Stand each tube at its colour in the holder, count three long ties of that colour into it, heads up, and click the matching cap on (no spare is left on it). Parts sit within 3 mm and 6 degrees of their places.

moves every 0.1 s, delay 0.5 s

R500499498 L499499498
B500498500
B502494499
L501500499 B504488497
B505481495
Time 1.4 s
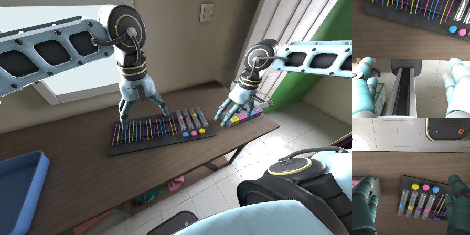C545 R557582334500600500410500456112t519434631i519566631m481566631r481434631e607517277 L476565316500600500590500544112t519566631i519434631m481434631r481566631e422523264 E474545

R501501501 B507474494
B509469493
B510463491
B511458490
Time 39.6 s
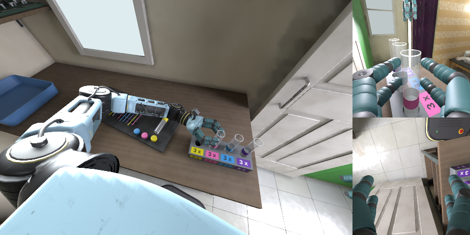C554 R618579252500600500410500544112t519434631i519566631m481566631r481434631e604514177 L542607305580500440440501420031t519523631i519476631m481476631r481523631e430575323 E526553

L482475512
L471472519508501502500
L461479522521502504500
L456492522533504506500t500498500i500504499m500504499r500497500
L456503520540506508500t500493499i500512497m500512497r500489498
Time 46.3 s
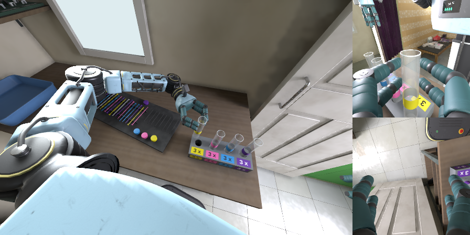C554 R618579252500600500410500544112t519434631i519566631m481566631r481434631e604514177 L524591310549510413413506452023t519518630i519479631m481480631r481519631e431561327 E526553

hold
hold
hold
L499501499
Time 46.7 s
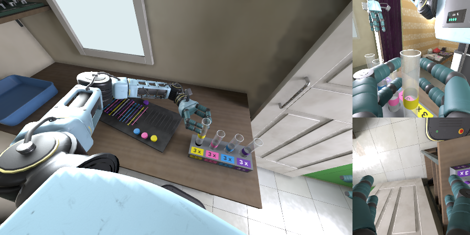C554 R618579252500600500410500544112t519434631i519566631m481566631r481434631e604514177 L526593309550500413413500450023t519518630i519479631m481480631r481519631e434565327 E526553

L499503500
L499508500
L499512500500500499500
L499516499
L499518499
L499519499
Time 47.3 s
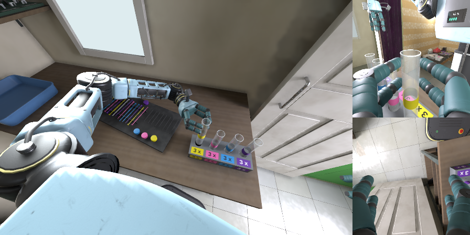C554 R618579252500600500410500544112t519434631i519566631m481566631r481434631e604514177 L526594309550500414414500450023t519518630i519479631m481480631r481519631e434565327 E526553

L499518499
L499517499
L499515499e507505500
L500511499e507502501
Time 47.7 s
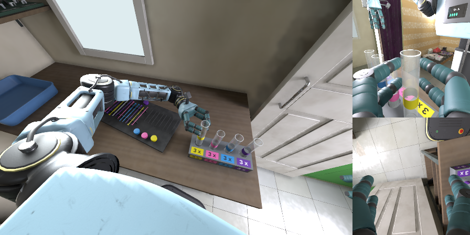C554 R618579252500600500410500544112t519434631i519566631m481566631r481434631e604514177 L526598309550499414414501450023t519518630i519479631m481480631r481519631e435567327 E526553

L499507500t500486495m500524489
hold
L499501500
hold
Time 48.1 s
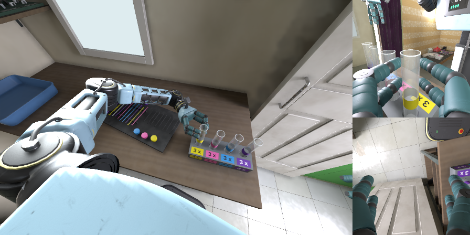C554 R618579252500600500410500544112t519434631i519566631m481566631r481434631e604514177 L526605309550499413413501450023t519518630i519479631m481480631r481519631e437570326 E526553

hold
Lt500493498i500513496m500513496r500488496
Lt499500500i500500501m500499500r500499500
Lt500502500i500498500m500498500r500502500
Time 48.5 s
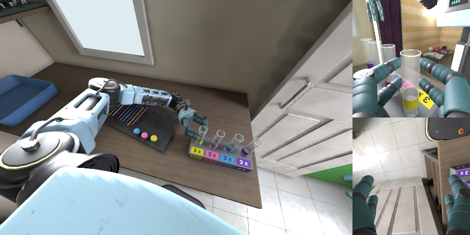C554 R618579252500600500410500544112t519434631i519566631m481566631r481434631e604514177 L526607310550499414414501450023t519519631i519479631m481480631r481519631e438571326 E526553

Lt500504500i500496500m500496500r500504500
Lt500504500i500496499m500496500r500504500
Lt500503500m500497500
Lt500503500i500499500m500499500r500503500
hold
L499498499t500504500i500497500m500497500r500504500
L499496500
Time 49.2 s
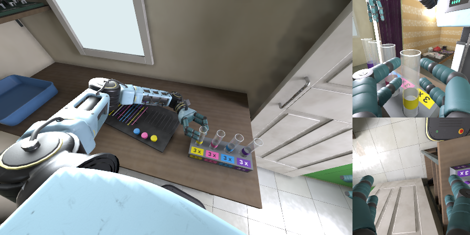C554 R618579252500600500410500544112t519434631i519566631m481566631r481434631e604514177 L526607310550499414414501450027t518521631i519477631m481477631r481521631e438571326 E526553

L497490503r500503500
L495481507i500499500
L492471511
L490463514
L491464514
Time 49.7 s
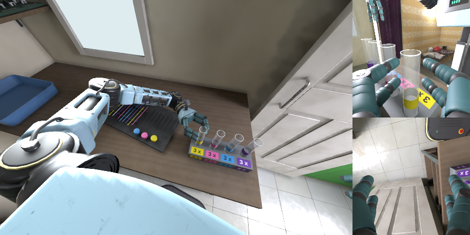C554 R618579252500600500410500544112t519434631i519566631m481566631r481434631e604514177 L526607310550499414414501450035t518526631i519474631m481474631r481526631e438571326 E526553

L493473510
L495484505
L497493502
hold
